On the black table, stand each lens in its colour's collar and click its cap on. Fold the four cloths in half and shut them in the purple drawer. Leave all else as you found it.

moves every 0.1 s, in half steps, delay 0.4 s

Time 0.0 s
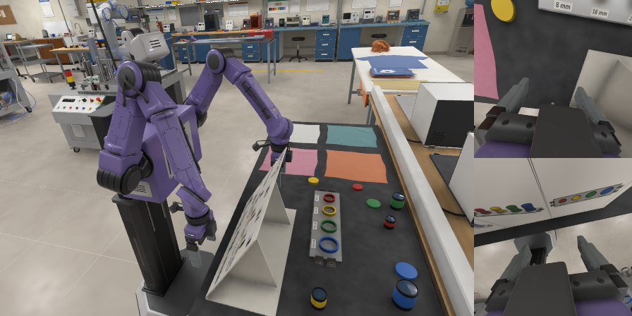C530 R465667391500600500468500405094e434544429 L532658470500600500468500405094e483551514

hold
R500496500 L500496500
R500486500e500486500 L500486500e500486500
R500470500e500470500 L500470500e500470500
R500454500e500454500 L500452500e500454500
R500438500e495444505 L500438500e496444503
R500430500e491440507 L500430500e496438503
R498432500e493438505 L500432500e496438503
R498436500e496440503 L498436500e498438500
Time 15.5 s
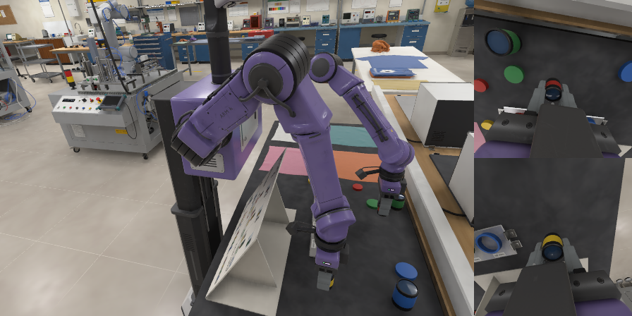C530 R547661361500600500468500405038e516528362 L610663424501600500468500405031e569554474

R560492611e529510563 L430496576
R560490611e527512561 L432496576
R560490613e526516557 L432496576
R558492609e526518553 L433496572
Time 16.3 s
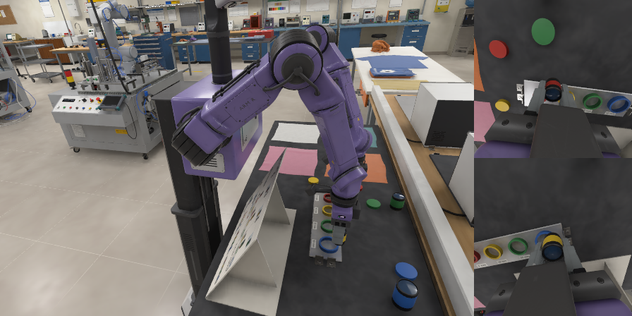C530 R565658394499600500468499405038e527529383 L590662447501600500468500405031e563535481

hold
hold
R500498502 L489506506
L479514509
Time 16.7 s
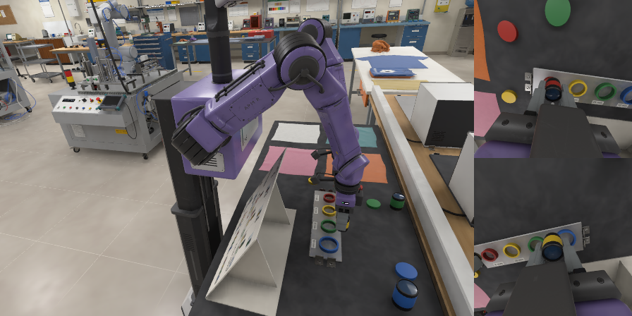C530 R570658405500600500468500405038e530531388 L583662454501600500468500405031e561531483

L470520514
L468522515
L475520512
L483518506
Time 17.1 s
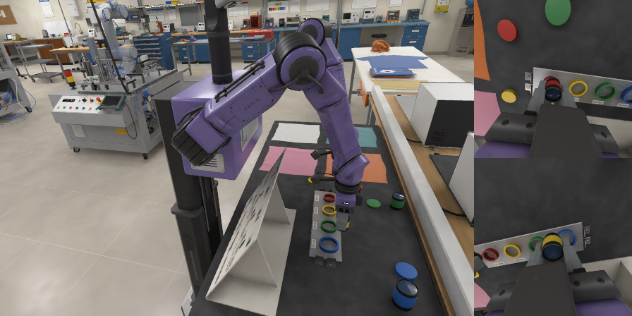C530 R571658405500600500468500405038e530531388 L583662454500600500468500405031e561531483

L490518503
L494516501
hold
L498506500
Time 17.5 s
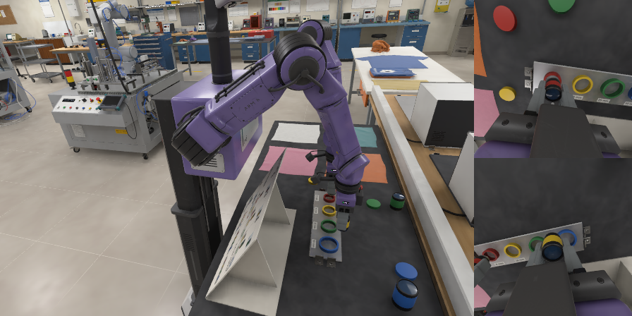C530 R571658405500600500468500405038e530531388 L579665456500600500468500405031e560532481

hold
hold
hold
L500504500
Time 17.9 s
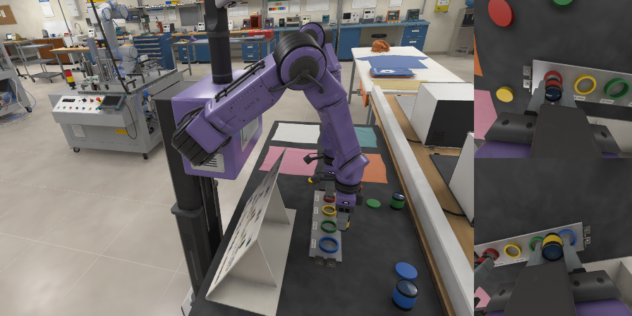C530 R571658405500600500468500405038e530531388 L577667457500600500468500405031e560533479

L500508500
L500510500
L500512500
L500512500
L500512500
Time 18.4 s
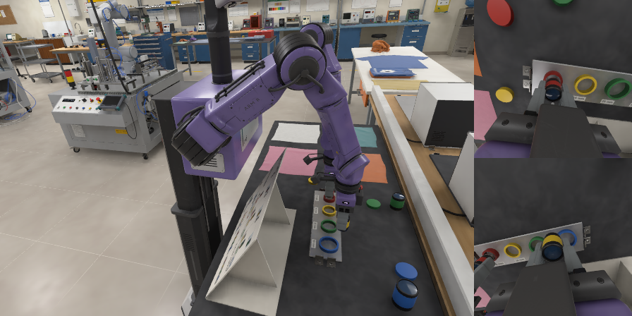C530 R571658405500600500468500405038e530531388 L577668457500600500468500405031e560534479

L498514500
L498512500
L498508500
hold
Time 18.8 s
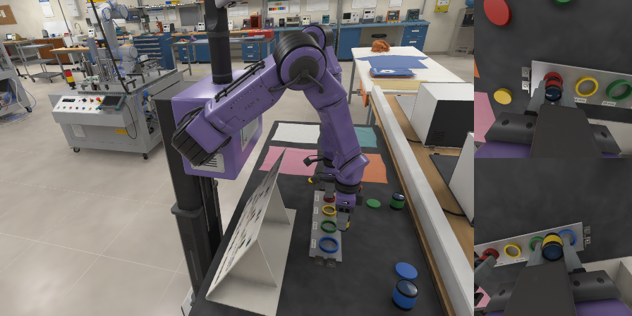C530 R571658405500600500468500405038e530531388 L577670457500600500468500405031e561535478

L498502500
hold
hold
L498500500500500502521
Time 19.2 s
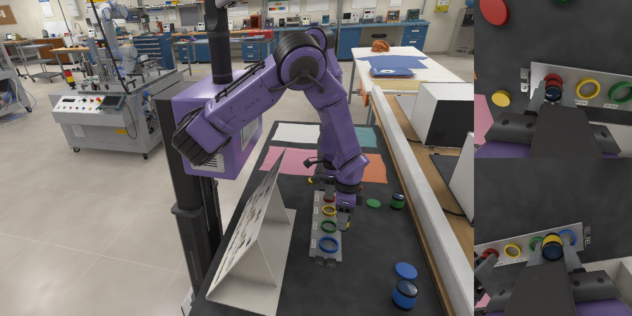C530 R571658405500600500468500405038e530531388 L578672457501600500468500405031e561536477

hold
hold
L500500500500500500500
L502486500
L502462500
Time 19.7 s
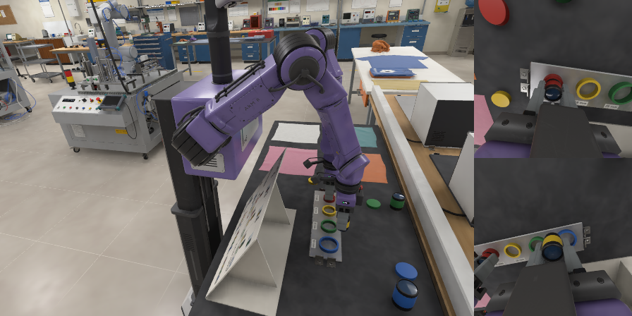C530 R571658405500600500468500405038e530531388 L577672457500600500468500405048e561537477

L502438500
L502424500
L502432500e481450541
L502454500
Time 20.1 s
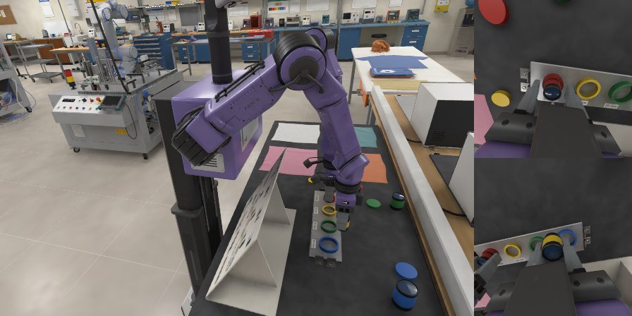C530 R571658405500600500468500405038e530531388 L577671457500600500468500405052e562537477

L502476500
hold
hold
hold
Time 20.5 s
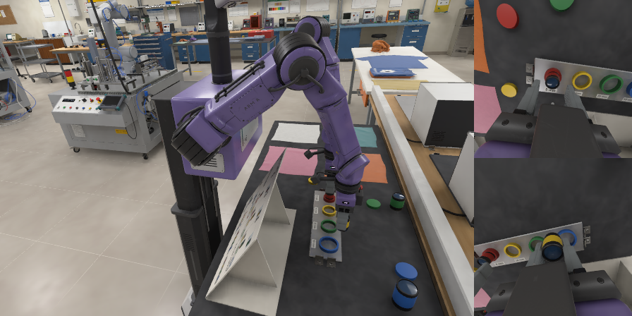C530 R571658405500600500468500405038e530531388 L578661457500600500468500405052e558529482

L535498491500500500518
L570496482
L603494473
R503500504 L617492472
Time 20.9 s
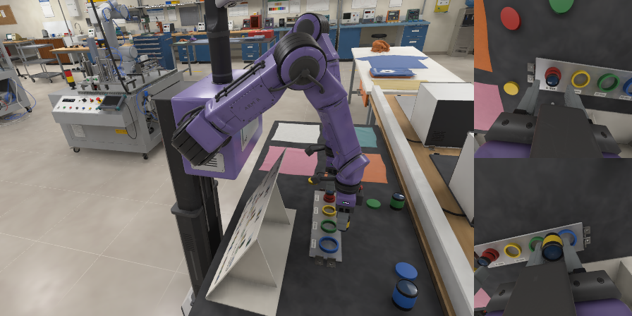C530 R571658405500600500468500405038e530531388 L578659457500600500468500405052e558527484

R503504524 L621492471
R503506548 L621490471
R502508570 L621490471
R503508580 L621490471
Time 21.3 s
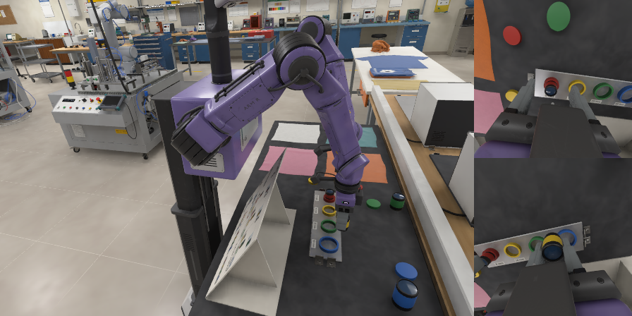C530 R571658405500600500468500405038e530531389 L588658454500600500468500405070e561530486

R504508586e511516549 L621492471
R504508586e513520537 L621492469
R504510586e515524524 L621492469
R504510584e516528516 L615494470
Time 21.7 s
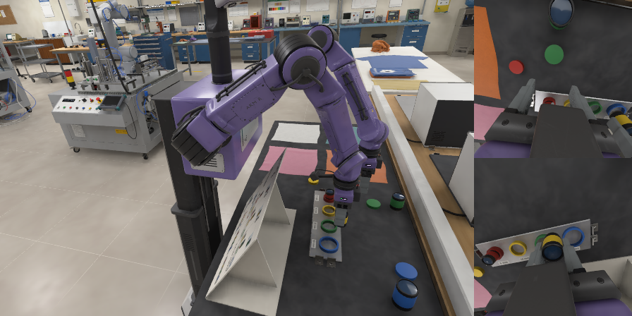C530 R571659412500600500468500405038e531532392 L606657449499600500468500405070e568537488

R504510584e518532514 L588506478
R503510582e519534509 L553520487
R503516564e519534507 L525532494
R500522542e517532504 L510536497
